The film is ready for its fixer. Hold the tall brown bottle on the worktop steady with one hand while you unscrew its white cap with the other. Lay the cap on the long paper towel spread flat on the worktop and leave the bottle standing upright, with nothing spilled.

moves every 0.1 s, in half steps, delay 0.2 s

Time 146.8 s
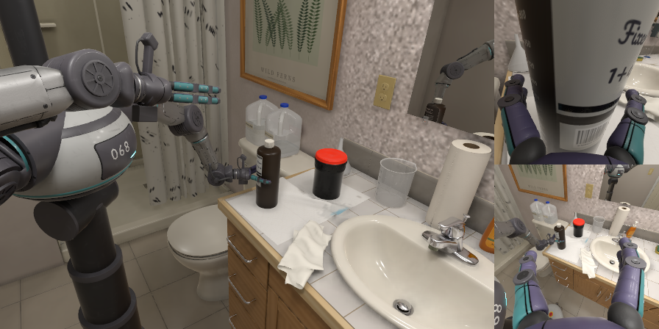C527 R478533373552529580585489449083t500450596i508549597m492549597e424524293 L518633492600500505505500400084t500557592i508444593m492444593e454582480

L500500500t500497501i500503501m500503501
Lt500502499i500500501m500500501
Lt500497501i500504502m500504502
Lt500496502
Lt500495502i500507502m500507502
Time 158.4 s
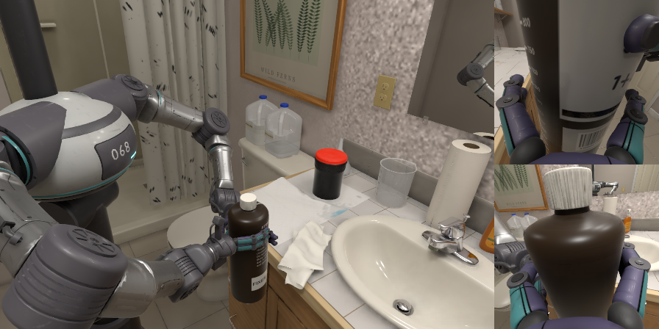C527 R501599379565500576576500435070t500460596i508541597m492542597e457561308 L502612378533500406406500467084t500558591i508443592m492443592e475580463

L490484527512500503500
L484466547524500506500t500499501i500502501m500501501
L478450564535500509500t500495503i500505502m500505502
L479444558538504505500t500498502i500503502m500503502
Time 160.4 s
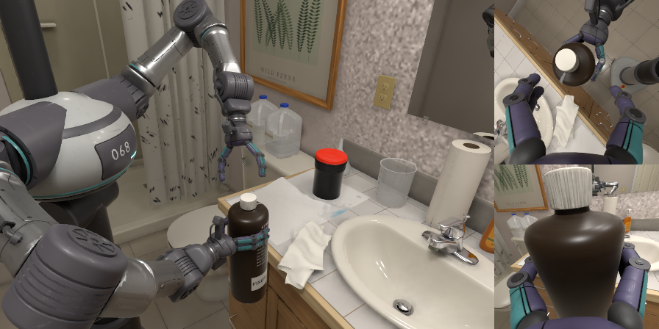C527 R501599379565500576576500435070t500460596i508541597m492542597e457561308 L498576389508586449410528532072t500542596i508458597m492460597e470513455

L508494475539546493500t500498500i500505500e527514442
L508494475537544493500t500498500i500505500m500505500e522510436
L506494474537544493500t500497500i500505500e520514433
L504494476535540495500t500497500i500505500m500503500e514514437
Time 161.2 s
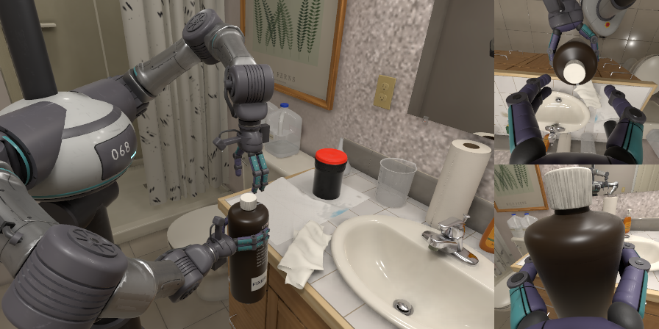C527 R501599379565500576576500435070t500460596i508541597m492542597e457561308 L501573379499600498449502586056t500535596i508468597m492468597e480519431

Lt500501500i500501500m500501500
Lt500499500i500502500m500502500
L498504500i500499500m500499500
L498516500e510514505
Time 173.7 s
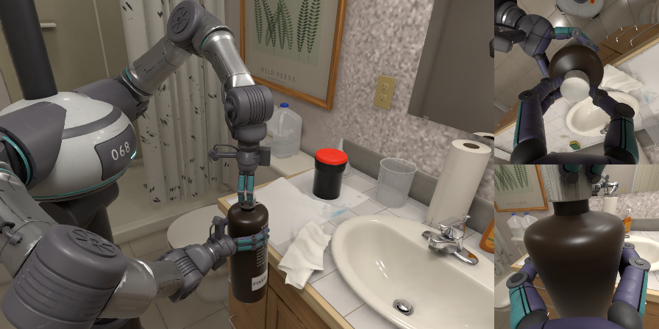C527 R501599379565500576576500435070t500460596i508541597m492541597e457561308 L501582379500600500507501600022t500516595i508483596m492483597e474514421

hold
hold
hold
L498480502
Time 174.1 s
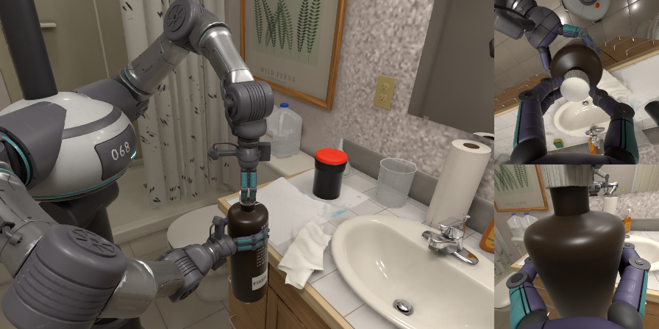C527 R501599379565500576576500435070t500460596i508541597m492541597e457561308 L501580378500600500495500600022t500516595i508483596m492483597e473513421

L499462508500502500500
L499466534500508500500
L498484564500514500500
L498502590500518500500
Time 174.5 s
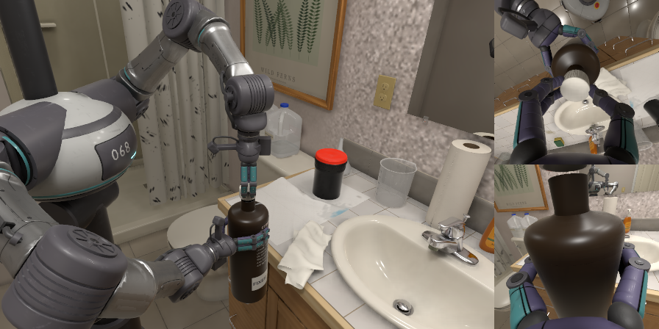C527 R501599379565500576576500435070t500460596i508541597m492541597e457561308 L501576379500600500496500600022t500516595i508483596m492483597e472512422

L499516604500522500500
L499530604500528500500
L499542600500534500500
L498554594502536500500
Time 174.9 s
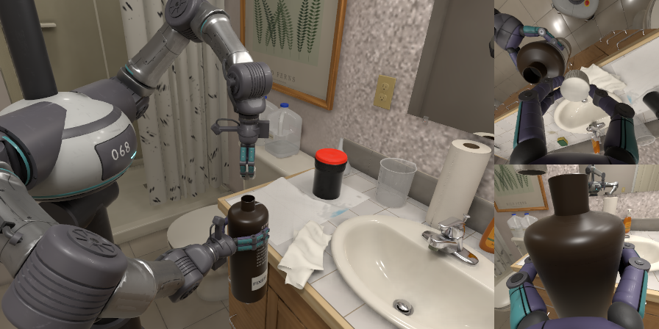C527 R501599379565500576576500435070t500460596i508541597m492541597e457561308 L501576396500600499509501600022t500516595i508483596m492483597e471509437

L498564590502538498500
L498568586500540498500
L499568584500540500500
L499570584500540500500
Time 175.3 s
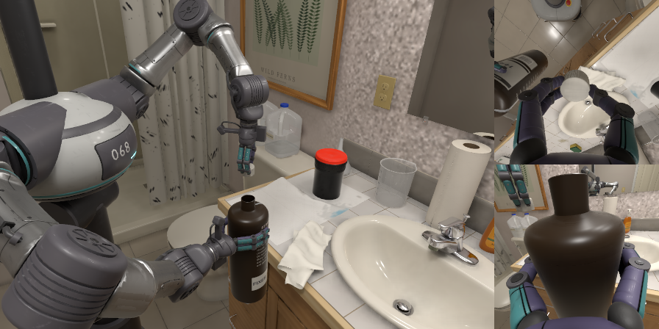C527 R501599379565500576576500435070t500460596i508541597m492541597e457561308 L501587417500600500534500594022t500516595i508483596m492483597e471513453

L498570586502540500500
L498570586502540500500
L499568584500540500500
L499570584500540500500
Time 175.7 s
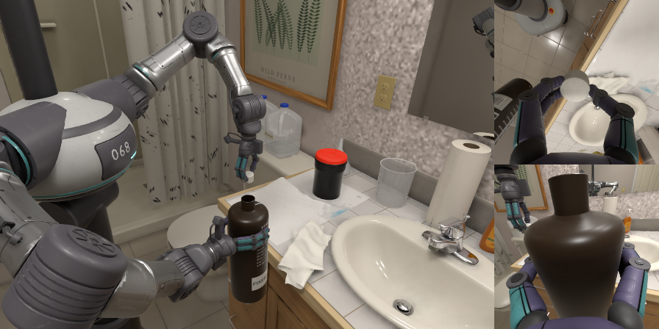C527 R501599379565500576576500435070t500460596i508541597m492541597e457561308 L501602435500600499561501580022t500516595i508483596m492483597e472522465

L498570586500542498500t500469479i500529485
L498570586500542498500
L501568584500540500500
L501568584500540500500
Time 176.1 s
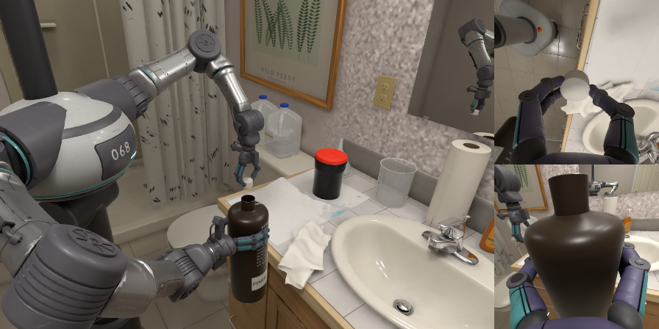C527 R501599379565500576576500435070t500460596i508541597m492541597e457561308 L501617453500600499582501558022t500516595i508483596m492483597e470534475

L499570584502540498500
L499570582502540498500
L499570574500536500500
L499570554500526500500
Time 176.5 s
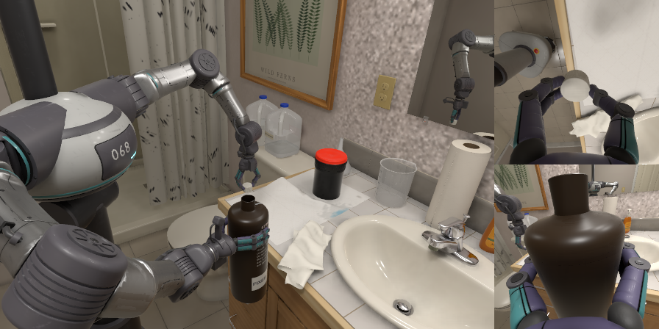C527 R501599379565500576576500435070t500460596i508541597m492541597e457561308 L501632471500600499595500532022t500516595i508483596m492483597e467546481

L499568532500518498500
L499562514
L498554504
L498536500
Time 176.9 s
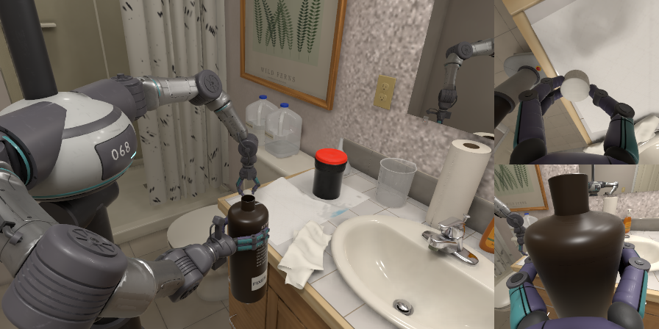C527 R501599379565500576576500435070t500460596i508541597m492541597e457561308 L501647483500600499599500512022t500516595i508483596m492483597e469559479

L498522500
L500514500
L498512500
hold
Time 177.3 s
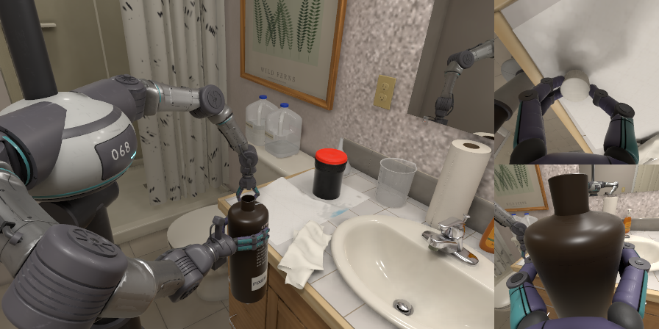C527 R501599379565500576576500435070t500460596i508541597m492541597e457561308 L501656484500600499599500511022t500516595i508483596m492483597e470567476

hold
L500500500
hold
hold
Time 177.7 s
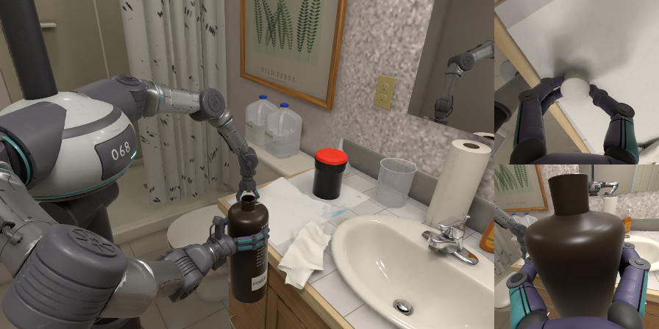C527 R501599379565500576576500435070t500460596i508541597m492541597e457561308 L501658484500600499599500511022t500516595i508483596m492483597e470569475

Lt500475487i500523490m500523489
L498498500t500491497i500508498m500508498
Lt500501500i500500501m500500501
Li500499500m500499500
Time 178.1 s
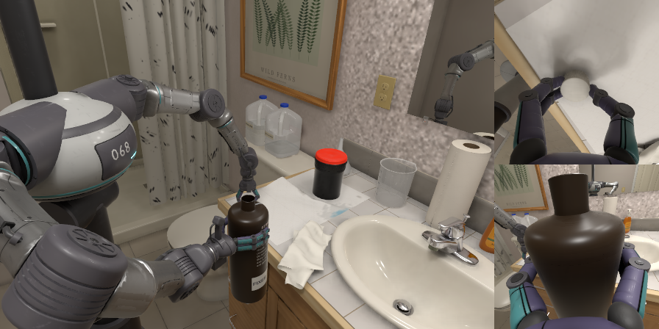C527 R501599379565500576576500435070t500460596i508541597m492541597e457561308 L501658484500600500599500511022t500516595i508483596m492483597e471569475

hold
Lt500500499i500499499m500499499
Lt500502500i500498500m500498500
Lt500506500i500494500m500493500
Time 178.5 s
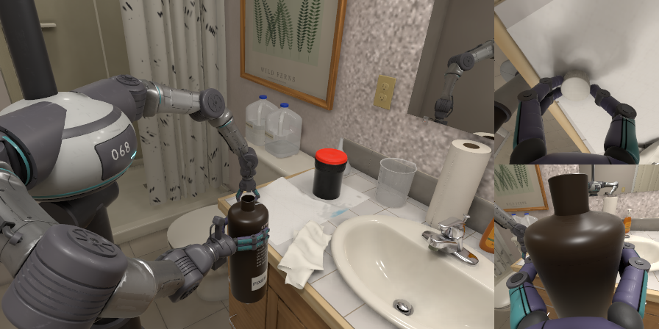C527 R501599379565500576576500435070t500460596i508541597m492541597e457561308 L501658484500600500599500511027t500519595i508481597m492481597e470569475

Lt500507501i500494500
Lt500505501i500496500m500496500
hold
hold
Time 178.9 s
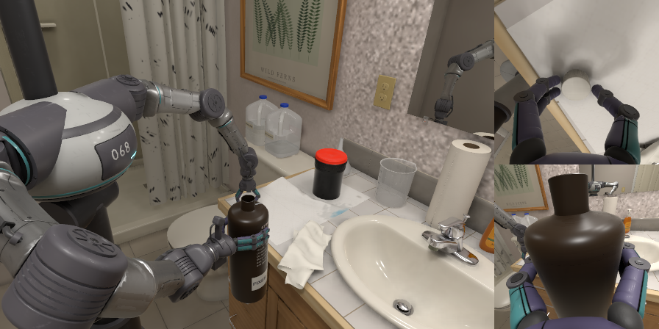C527 R501599379565500576576500435070t500460596i508541597m492541597e457561308 L501658484500600500599500511036t500523595i508477597m492476597e470569475

L500496500t500502500i500498500m500498500
L500478500t500503500i500496500m500497500
L500458500502502500500t500502500i500498500m500498500
L500444502506512501500t500504500i500496500m500496500
L500440504512524499500t500502500i500499500m500498500
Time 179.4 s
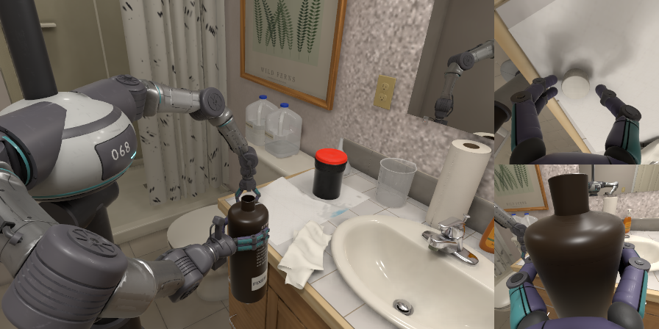C527 R501599379565500576576500435070t500460596i508541597m492541597e457561308 L501656484500600500599500511042t500527596i508474597m492474597e470567476

L499454506522536498500t500505500i500495500m500495500
L501470506528546496500t500501500i500499500m500499500
Re500498500 L508482503529554492500t500504500i500495500m500496500e526464474
L512486497529556490500t500501500i500499500m500499500e529470470
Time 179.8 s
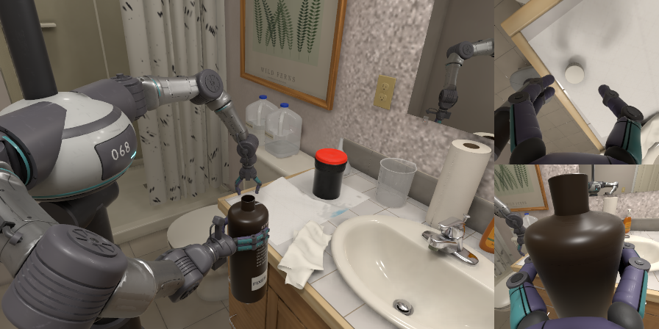C527 R501599379565500576576500435070t500460596i508541597m492541597e457561308 L501645485502600509600499495048t500530596i508471597m492471597e470556479

L517488491527554486500t500505500i500495500m500495500
L521488484523554484500t500501500i500499500m500499500
L530488477520554480500t500504500i500496500m500496500
L535488469518554476500t500506500i500494500m500493500
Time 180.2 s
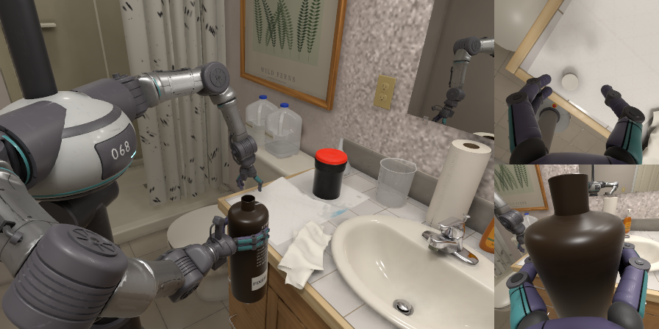C527 R501599379565500576576500435070t500460596i508541597m492541597e457561308 L504642484516595526590497457054t500533596i508468597m492468597e474550474

L536486459517554471500t500510500i500490500m500490500
L536482451513554469500t500511500i500488500m500488500
L533480443509554469500t500510500i500488499m500488499
L530480436505554468500t500511497i500489497m500489497
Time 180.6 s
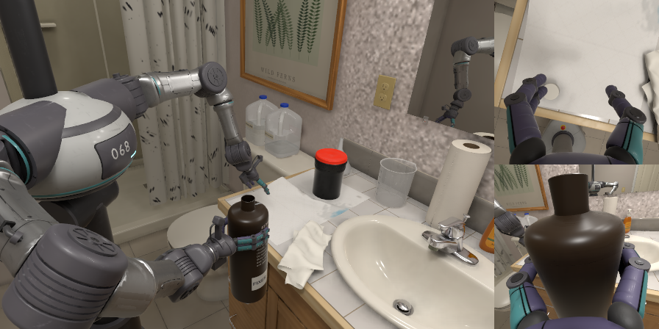C527 R501599379565500576576500435070t500460596i508541597m492541597e457561308 L511639478542586528565492425067t500539596i508462597m492461597e472552477

L524478430503554466500t500512495i500489495m500489495
L519476423501554466500t500512493i500489493m500489493
L511474419497554466500t500512492i500488492m500488492
L505470416495552465500
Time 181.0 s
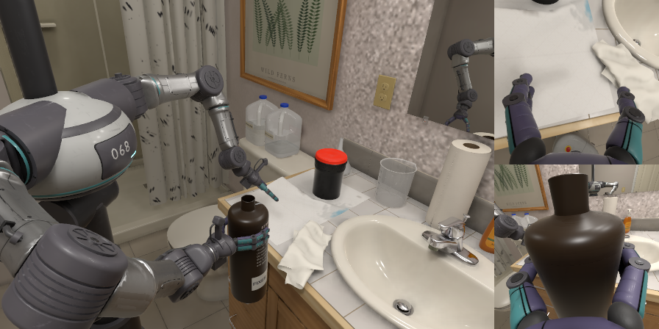C527 R501599379565500576576500435070t500460596i508541597m492541597e457561308 L518635464568572509529485405084t500552594i508448595m492448595e469555479

L497468415493552467500
L488468413491552467500
L480466412491552467500
L471466413489554467500
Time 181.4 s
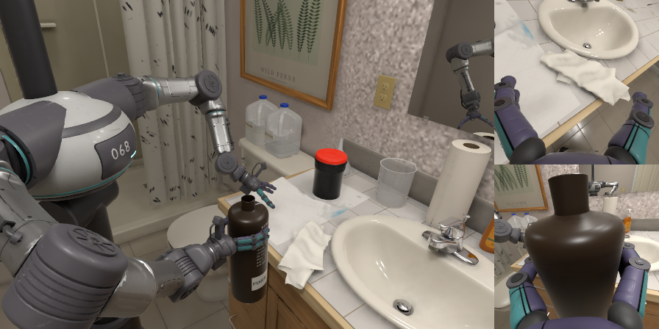C527 R501599379565500576576500435070t500460596i508541597m492541597e457561308 L520629446582553478487480403084t500564587i508437588m492437588e468558480

L463464416489554469500
L455466422489554469500
L446466425489554469500
L440466428487554469500
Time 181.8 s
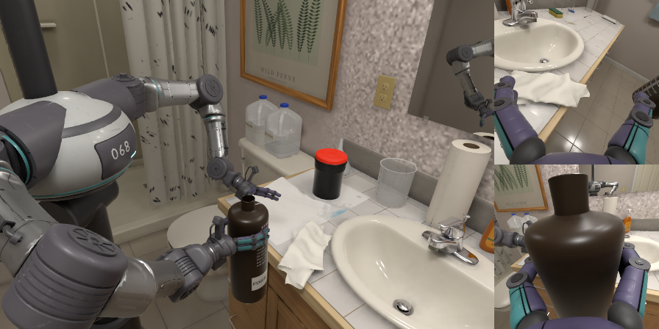C527 R501599379565500576576500435070t500460596i508541597m492541597e457561308 L514621427577531444447481417084t500564586i508437588m492436587e469561479

L436466432487552471500
L435468438488550473500
L444474449490542477500
L459480462493530483500
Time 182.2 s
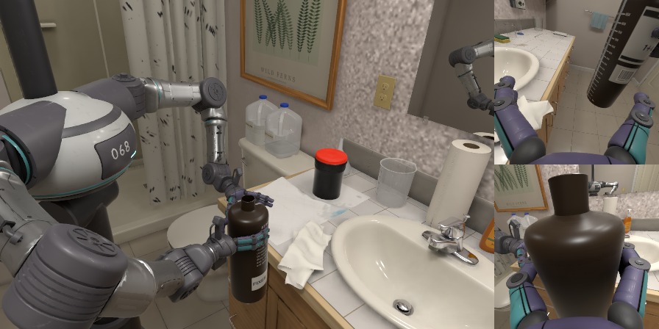C527 R501599379565500576576500435070t500460596i508541597m492541597e457561308 L502614411554510416417491446084t500564586i508437588m492436587e472562475

L478490480497516490500
L491496493498506496500
hold
hold
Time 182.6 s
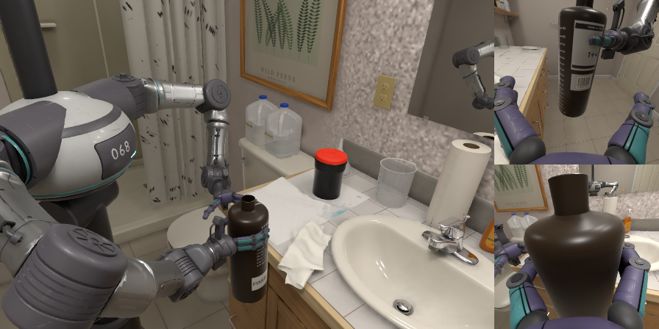C527 R501599379565500576576500435070t500460596i508541597m492541597e457561308 L493609403534500406406500466084t500564586i508437588m492436587e475562472

L508502481t500498502i500501501m500501501
L514506459502500498500t500496503i500503502m500503502
L521510440t500485509i500511507m500511507e524522460
L524512430502500498500t500498502i500502502m500502502
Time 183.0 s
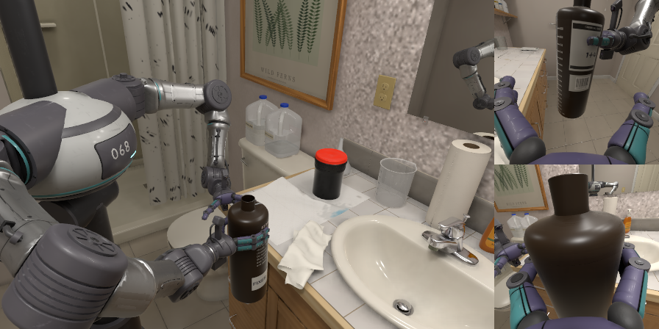C527 R501599379565500576576500435070t500460596i508541597m492541597e457561308 L493610401533500406406500467084t500564587i508437588m492436587e476562471

L524510430t500497502i500503503m500503502
L522508438502500498500t500499501i500503502m500504502
L517504449t500491504i500506503m500507503
L511500463t500481507i500513505m500514506
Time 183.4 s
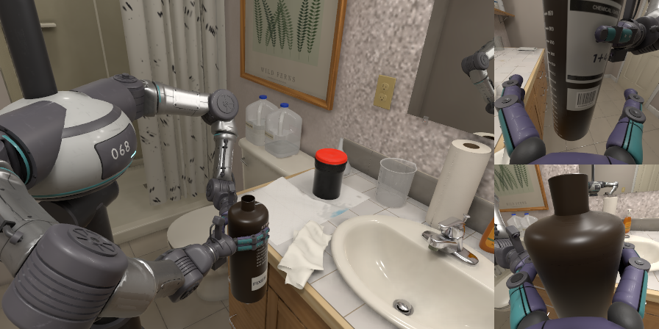C527 R501599379565500576576500435070t500460596i508541597m492541597e457561308 L498612388533500406406501467084t500558591i508442591m492441591e482567461

L506500480t500499500i500502501m500501501
Lt500497501i500504502m500504502
Lt500509497i500496499m500496499
Lt500504499i500505501m500506501
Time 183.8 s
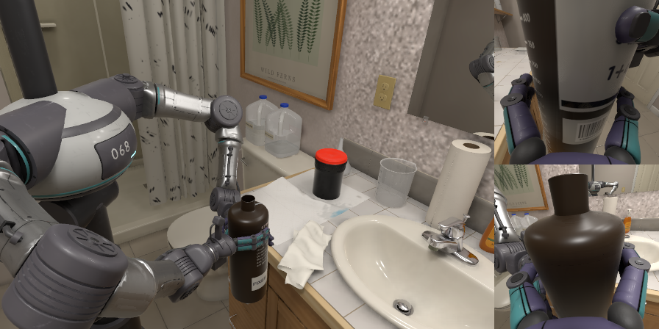C527 R501599379565500576576500435070t500460596i508541597m492541597e457561308 L501613379533501406406502467084t500545597i508451596m492450596e484569454

L498498500t500500501i500508501m500508501
Lt500494501i500503501m500503501
Lt500493501i500503500m500502500
Li500504500m500504500
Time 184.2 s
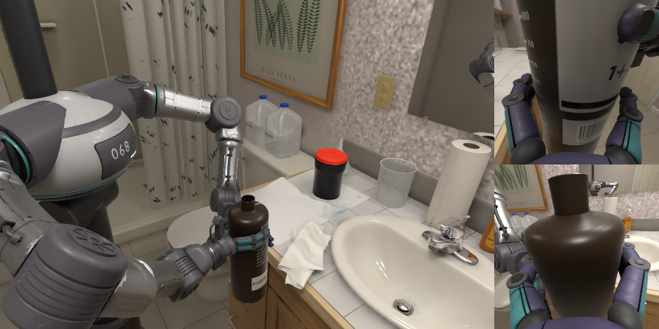C527 R501599379565500576576500435070t500460596i508541597m492541597e457561308 L501613379533501406406502467084t500552595i508453596m492453596e484569454

Lt500496500m500506501
Lt500496500i500506500m500506500
Lt500496500i500501500m500506500
Lt500498500i500502500m500501500
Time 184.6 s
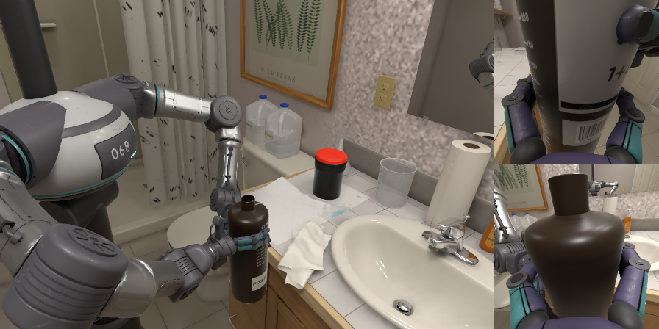C527 R501599379565500576576500435070t500460596i508541597m492541597e457561308 L501613379533501406406502467077t500545596i508457596m492457596e484569454

Lt500484503i500514502m500513502
Lt500468499i500527500m500525500
Lt500457493i500536497m500536497
hold
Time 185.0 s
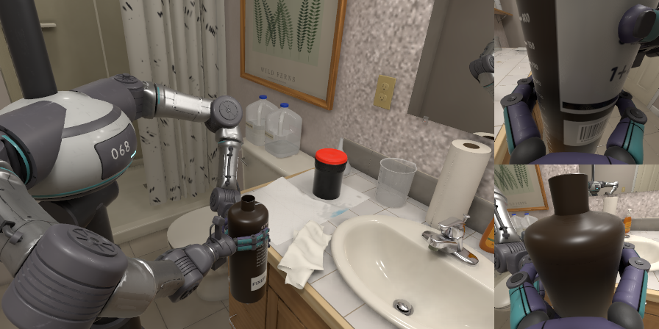C527 R501599379565500576576500435070t500460596i508541597m492541597e457561308 L501613379533501406406502467073t500543596i508459596m492459596e484569454

Lt500457491i500537495m500536495
hold
hold
hold
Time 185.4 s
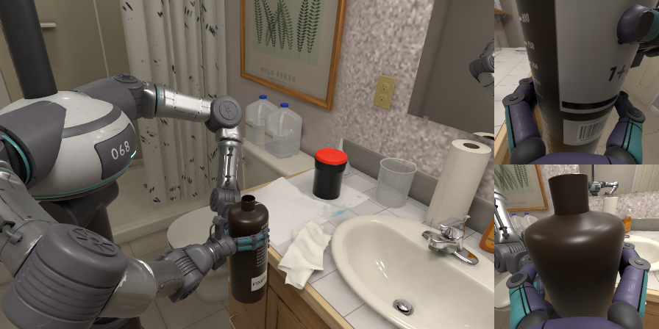C527 R501599379565500576576500435070t500460596i508541597m492541597e457561308 L501613379533501406406502467070t500541597i508460597m492460597e484569454

Rt500522500i500480501m500480501
Rt500499500i500500501m500500501
Ri500501500m500501500
hold
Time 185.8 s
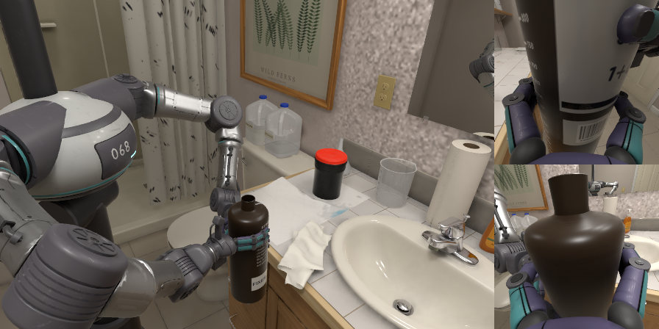C527 R501599379565500576576500435071t500459596i508542597m492542597e457561308 L501613379533501406406502467070t500541596i508460597m492460597e484569454

Rt500500501i500499500m500500501
Ri500501500m500501500
Rt500496500i500504500m500504500
Rt500491499i500509499m500507499
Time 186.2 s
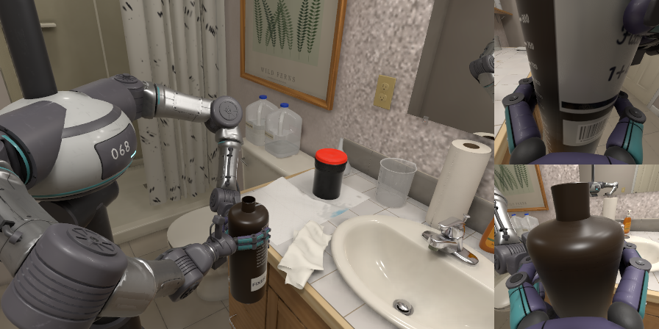C527 R501598379565500576576500435076t500457596i508544597m492544597e457561308 L501613379533501406406502467070t500541596i508460597m492460597e484569454

Rt500490497i500508498m500508498
Rt500494498i500504499m500504499
Rt500498499
hold
